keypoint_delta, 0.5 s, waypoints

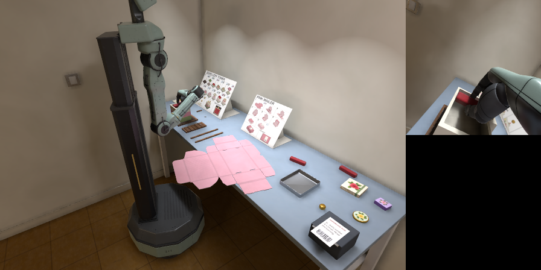R -208 694 1667, -36 88 31, -40 -44 80, 8, tips 21 38 148, 21 77 150, 8 53 78, -14 51 69. Base. Camera 824, -2 50 86, 100 5 0

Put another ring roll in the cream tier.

R503512503492495502497502489t499505499i500495498m500500500r500500500
